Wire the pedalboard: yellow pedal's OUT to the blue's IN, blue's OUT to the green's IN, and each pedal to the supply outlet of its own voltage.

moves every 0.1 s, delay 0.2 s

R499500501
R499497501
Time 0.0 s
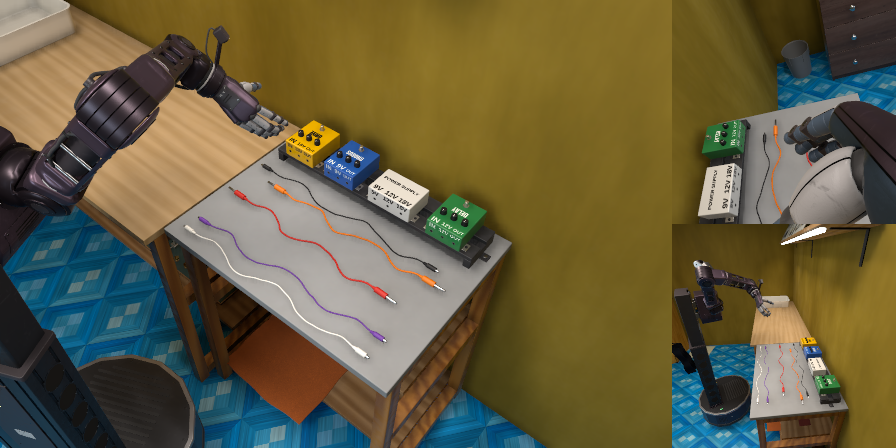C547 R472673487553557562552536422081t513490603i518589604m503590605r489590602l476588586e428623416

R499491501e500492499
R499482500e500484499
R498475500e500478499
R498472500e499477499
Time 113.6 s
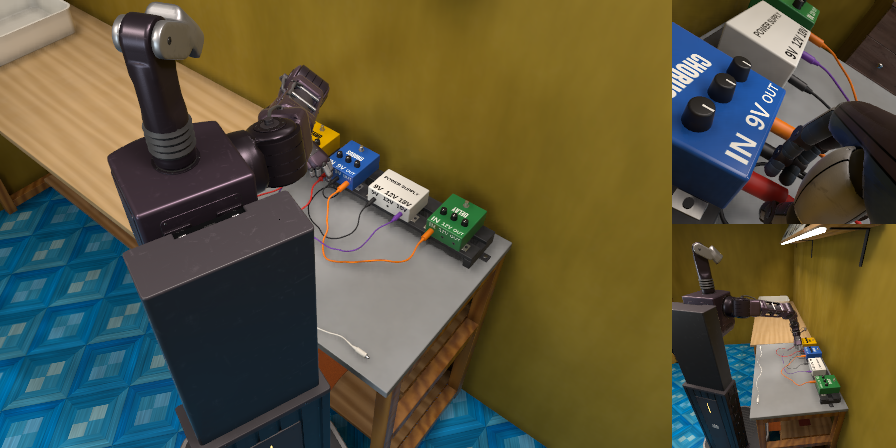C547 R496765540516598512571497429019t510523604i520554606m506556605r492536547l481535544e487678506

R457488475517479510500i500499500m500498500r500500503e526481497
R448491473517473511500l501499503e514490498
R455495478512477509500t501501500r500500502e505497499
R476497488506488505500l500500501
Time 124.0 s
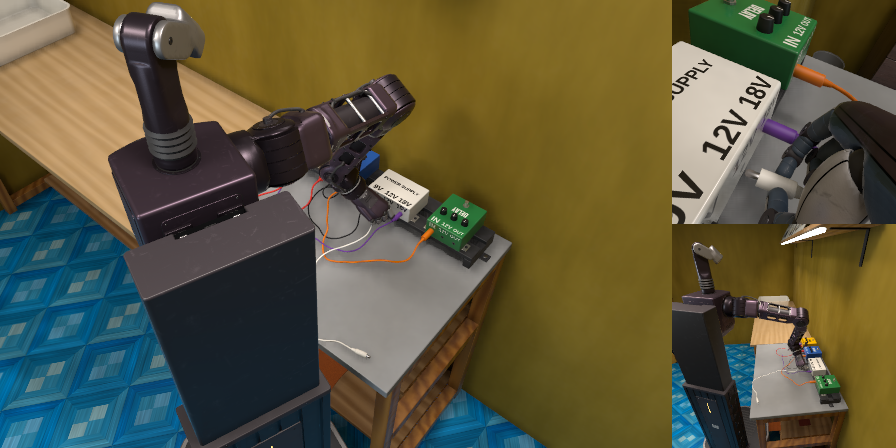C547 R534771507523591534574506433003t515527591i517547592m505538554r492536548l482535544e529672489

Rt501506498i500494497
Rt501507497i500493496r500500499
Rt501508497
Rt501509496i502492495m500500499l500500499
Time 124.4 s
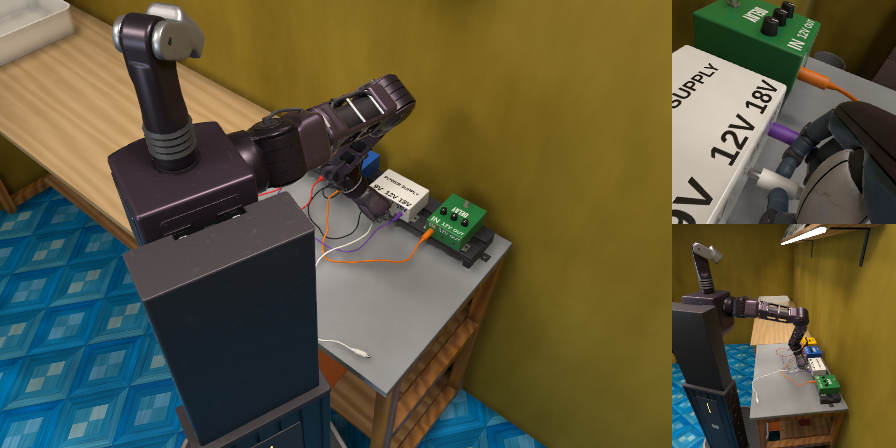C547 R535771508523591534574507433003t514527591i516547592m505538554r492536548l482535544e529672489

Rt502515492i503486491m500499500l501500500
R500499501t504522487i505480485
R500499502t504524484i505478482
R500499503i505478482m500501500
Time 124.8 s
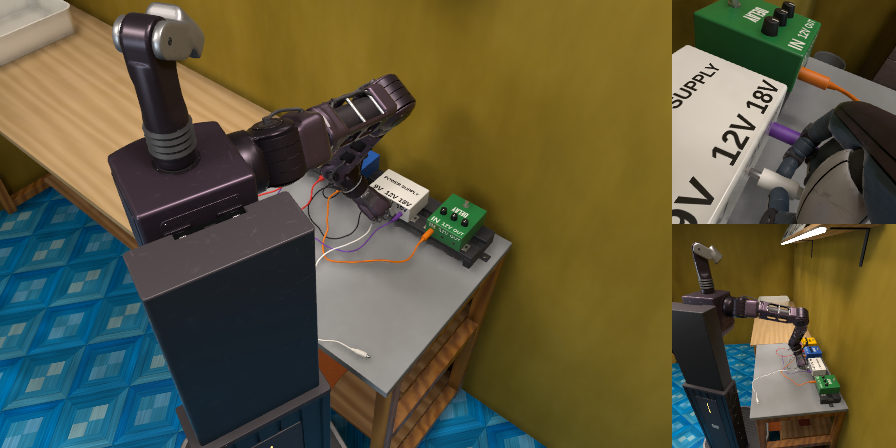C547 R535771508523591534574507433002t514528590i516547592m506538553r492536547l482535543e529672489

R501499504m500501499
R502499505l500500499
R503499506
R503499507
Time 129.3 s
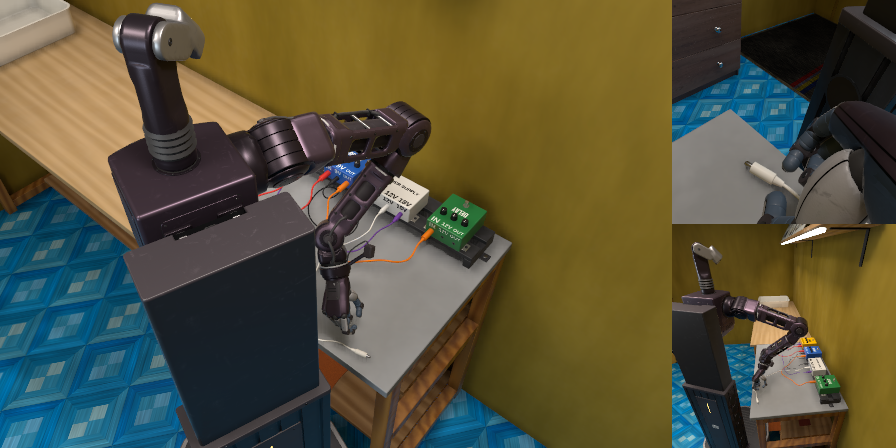C547 R515771419543589487461506408010t515524590i515556592m506537562r492534555l482533550e536683478

R498514495
hold
hold
hold
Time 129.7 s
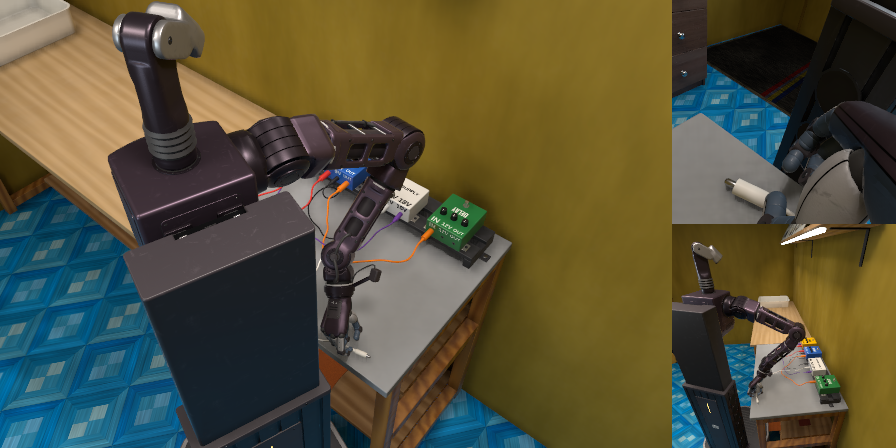C547 R514777416538591481456500410010t515524590i515556592m506537562r492534555l482533550e534688476

R504505497t500498501i500501500
R507510495
R507512495
R504512497
R502511498
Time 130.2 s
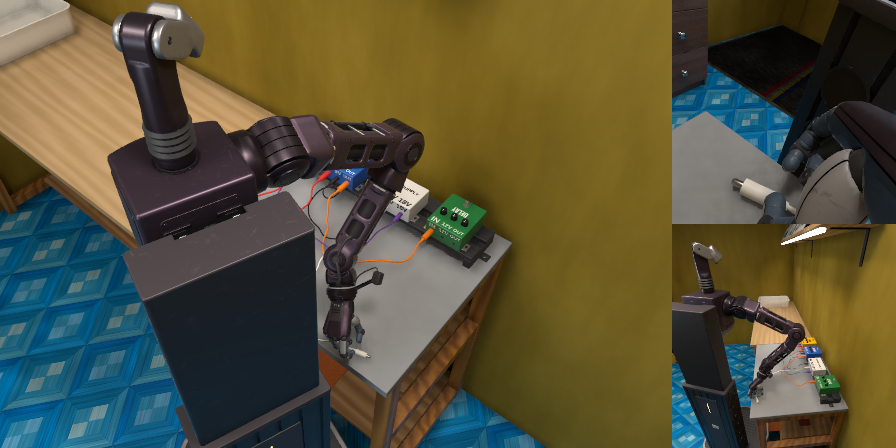C547 R516780414538591481456500410012t515523591i515556592m506537562r492534555l482533550e534690476

R500510499
R499507500
hold
Rt499500500
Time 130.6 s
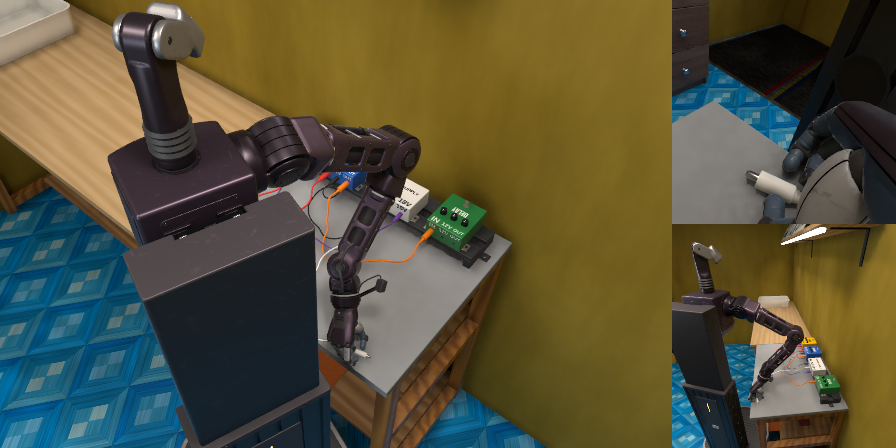C547 R517784414538591481456500410012t515522591i515557592m506537562r492534555l482533550e532693475

hold
hold
Rt499505500i500495500
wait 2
Ri501495500
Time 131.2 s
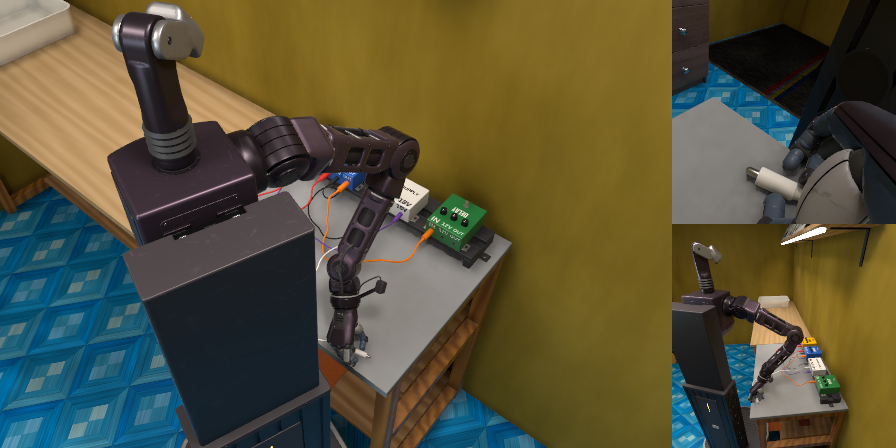C547 R517785414538591481456500410009t515524590i515554591m506537562r492534555l482533550e532693475

Ri501495500
Rt499498500
Ri500499500
Rt500502499i500497498r500500499l500500499
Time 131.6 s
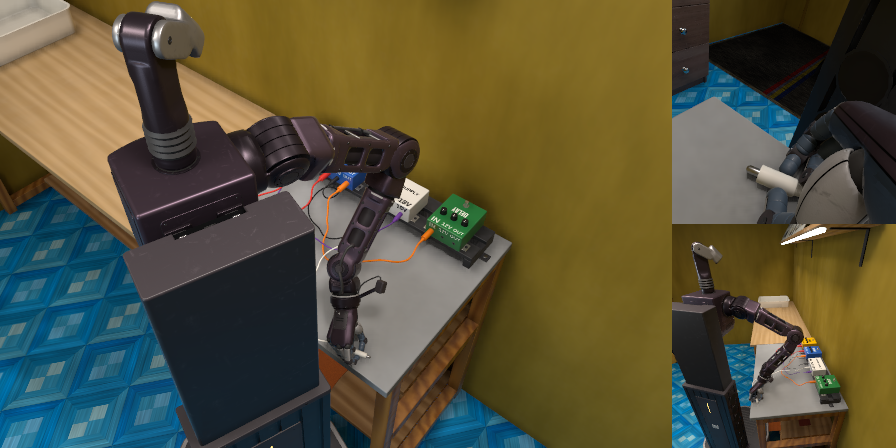C547 R517785414538591481456500410004t515527590i515550592m506537562r492534555l482533550e532693475

R499500500t501507497i501495496m500500497r500500498l500500498
Rt501509497i501493496r500500497
Rt501506497i501495497l501500498
Rt500504499i500496499m500500497r500500498l501501498
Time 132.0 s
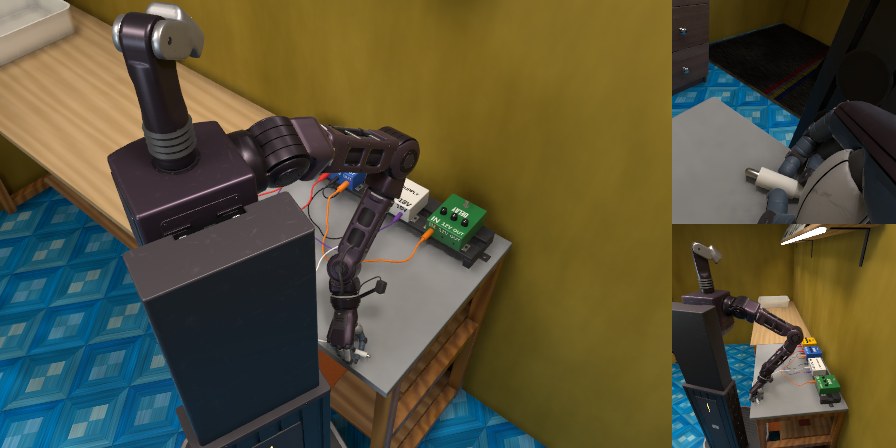C547 R517785414538591481456500410003t515527589i516547590m506537560r492534554l482533549e532693475

Rt500503500i500497500r500500498
Rt500503499m500500497r500500498l500500498
Rm500500497r500500498l500500498
R499499500r500500498
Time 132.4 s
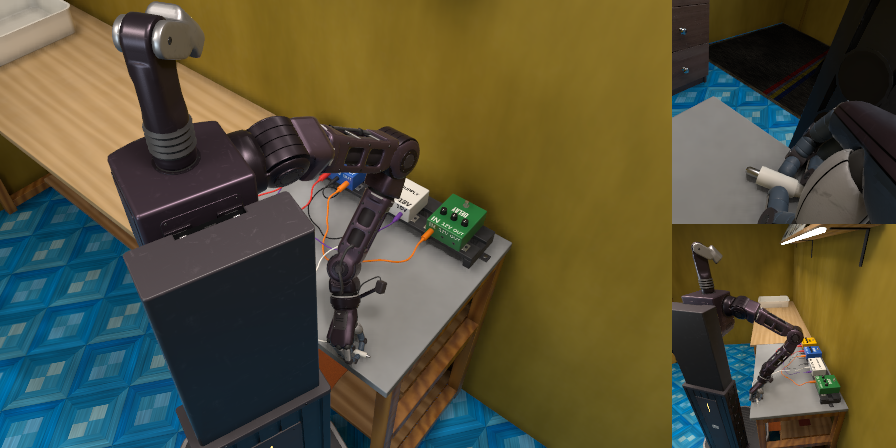C547 R517785414538591481456500410002t515527590i515548591m506537557r492534552l483534547e532693475

R499492500
R500482502499499500500
R506469509496494499500t500505499i501495498r499501499l500501499
R512460518494488498500
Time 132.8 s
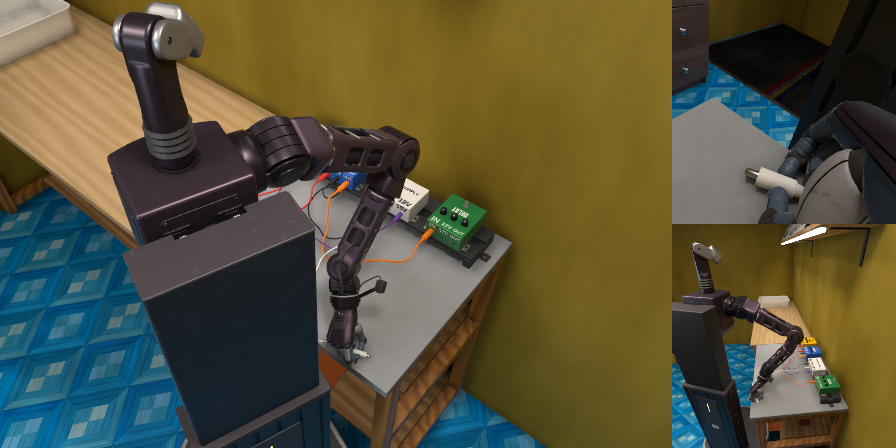C547 R517783414538591481456500410003t515527590i515548592m506537555r492534549l482534545e534690475

R522461532495479496500
R532468544497471495500t501506498i501494497m500501499r500501499l500500499
R538478552500466496500t501507497i501493496
R540486556504464497500t501508496r500501499
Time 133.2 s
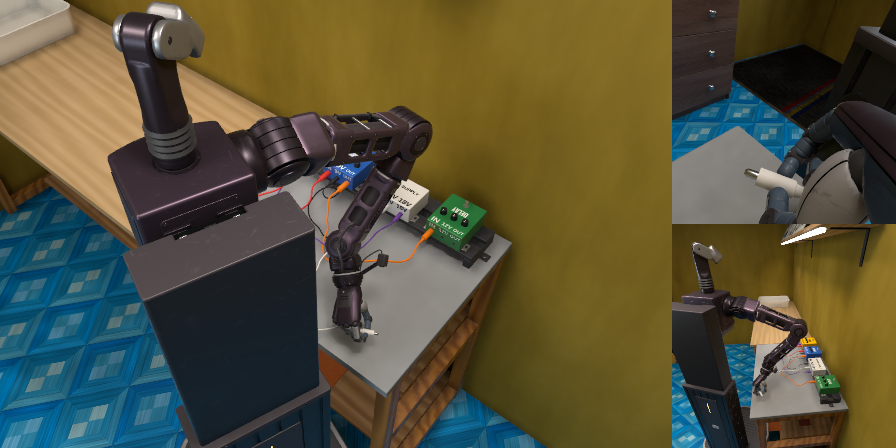C547 R524768423544588485475496403002t514528591i516547592m506537554r491534549l482535544e539677477

R541493557508463499500t502509496i502492495m500500499r500501499
R542497556511464501500t502510495i502491495
R543501558513463505500
R543505557514465508500
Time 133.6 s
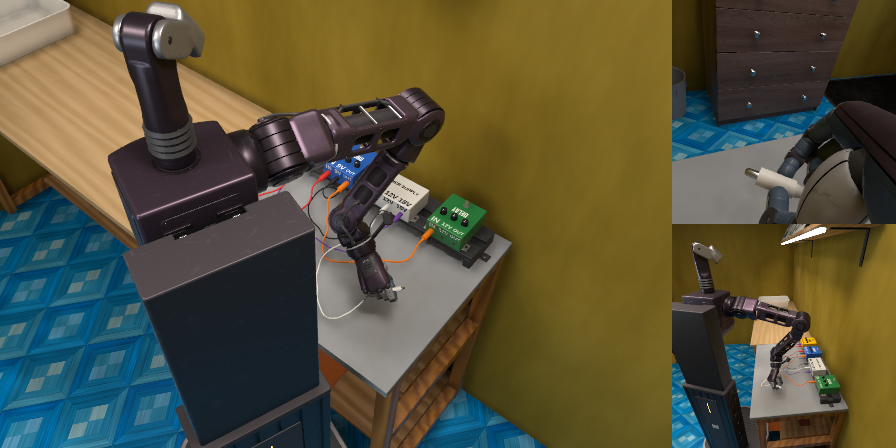C547 R538763443548587509517500401002t515528590i515547592m506538553r492535548l482535543e542670475

R540509553513467512500
R534513545511472513500
R524515532507481511500
R516516521504490508500
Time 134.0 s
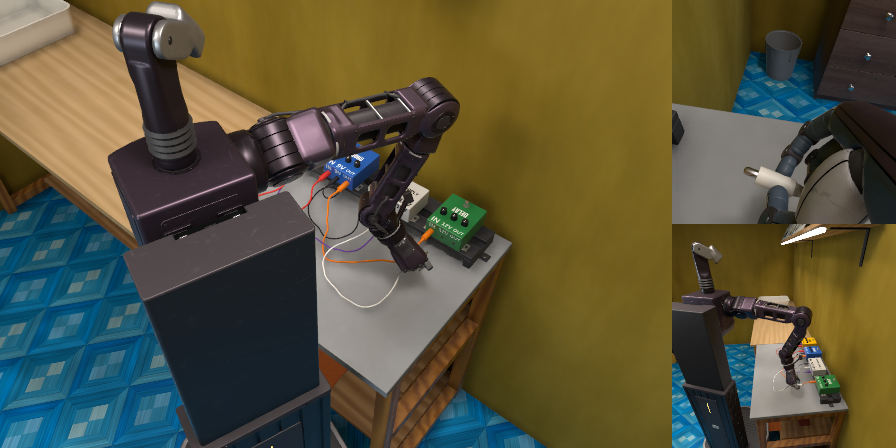C547 R556766469521587545562524425002t515528590i517547592m506538553r492536547l482535543e547660469

R507510510502496504500
hold
Rt501508497i500492496
Rt501505498i499495497l500501499
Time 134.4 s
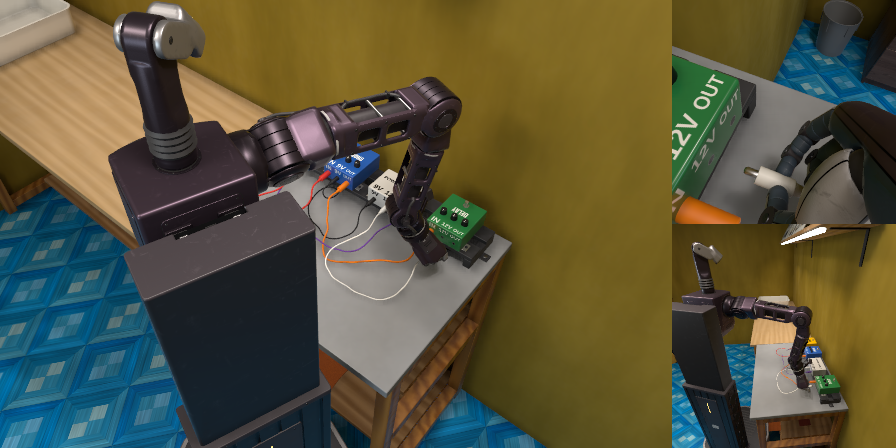C547 R562771477507585552568534435002t515528590i517547592m506538553r492536547l482535543e547661470

R499500500t501504498i499496498
Rm500500501l501500500
hold
R501499503500498500500r500500501
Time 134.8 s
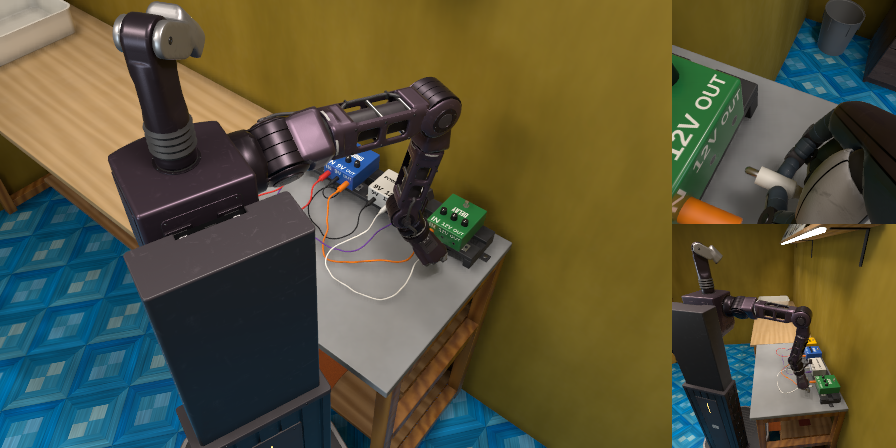C547 R562771477507585552568534435002t515528591i515547592m506538553r492536547l482535543e547661470

R506499510500497500500
R508499512500497500500
R506499510
R504499506500499500500
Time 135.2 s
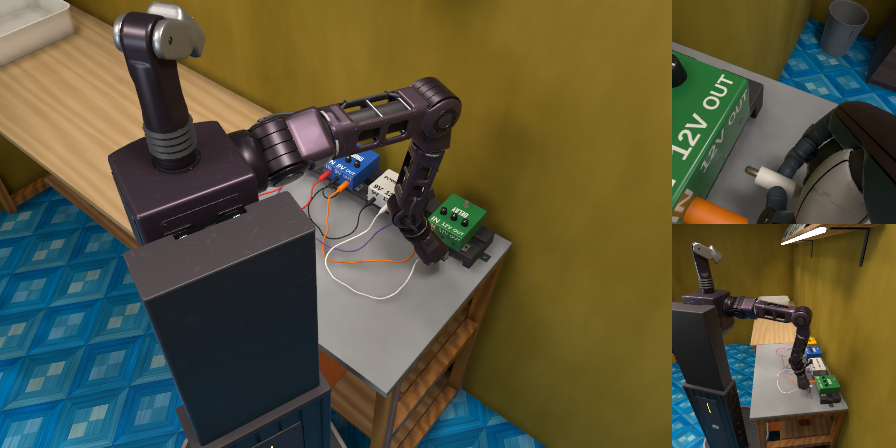C547 R564771479505585552570534437003t516527590i515547592m506538554r492536548l482535543e547661469

R503499504
hold
R500499501
R500500501
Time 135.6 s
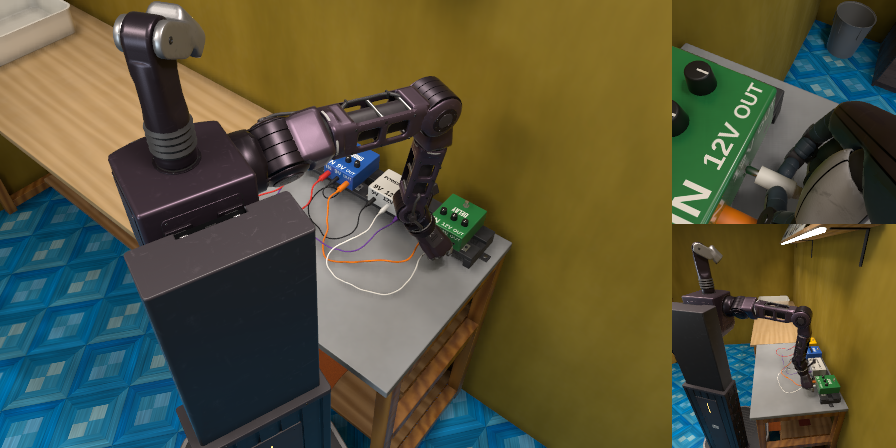C547 R565771482504585552571534438003t516527590i515547592m506538554r492536548l482535543e547661469

hold
Rl500500501
Rt501507497i502493496
R499499501t502513494i503488493m500500501
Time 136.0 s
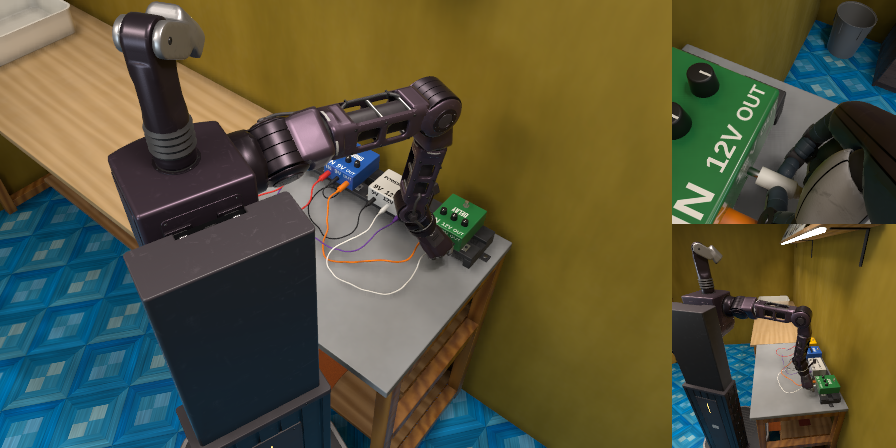C547 R566771482504585552571534438003t515527590i515547592m506538554r492536548l482535543e547661469

R499498502499501500500t503520488i504482487
R500498503t503522485i504480484m500500499r500500499
R501499504t503523484i505479483l500500499
R502499505t503523485
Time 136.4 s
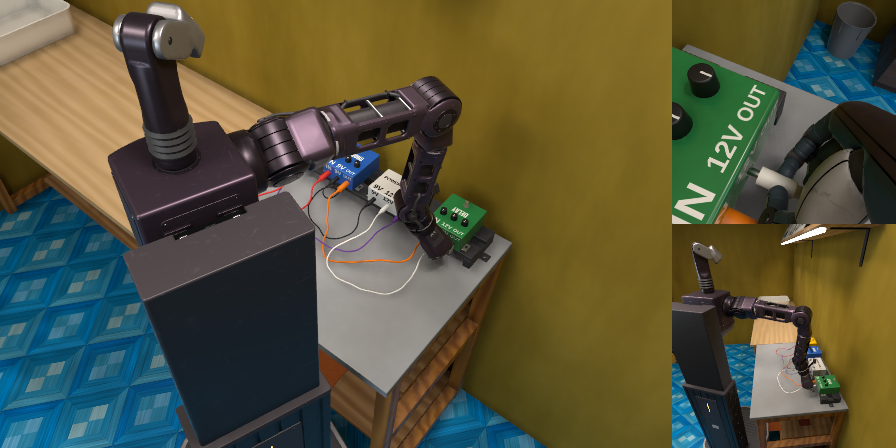C547 R566771482505586551570534437001t515528590i516547591m506538554r492536548l482535544e547661469

R503499506
R503499507t504522485
R503499507
R504499508
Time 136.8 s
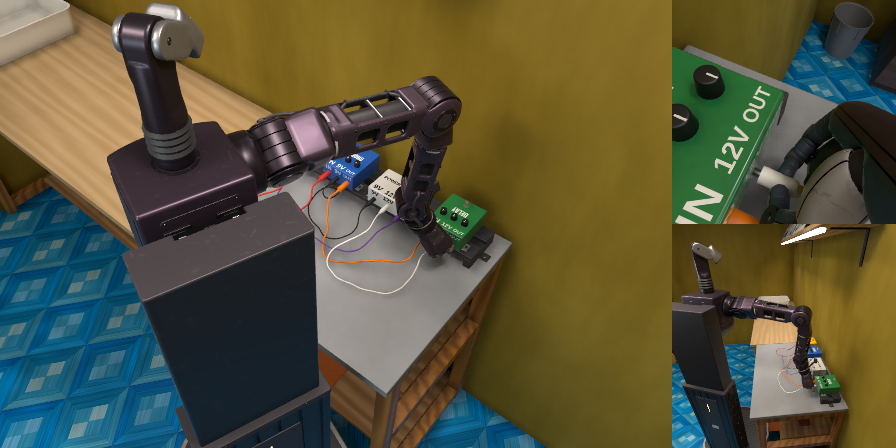C547 R566771483504586551570534437000t514529590i515547592m506538553r492536547l482535543e547661469

R504499509
hold
hold
R500499502
